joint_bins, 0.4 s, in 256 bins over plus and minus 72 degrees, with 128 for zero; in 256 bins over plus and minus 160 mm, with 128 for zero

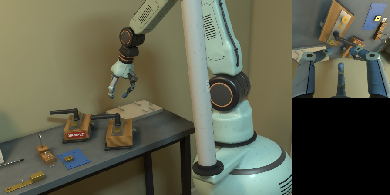R joints -9 4 123 7 26 -43, 445 91 211, 34 13 -93, 63 71 33, 48, tips 0 -32 147, 28 16 146, -28 16 147. Torso joints 294. Base. Camera -555 888 654, 68 -65 -35, -71 -70 -6

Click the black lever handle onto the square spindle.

129 124 132 131 124 124 87 128 128 128 128 128 128 128 128 128 128 128 128 128
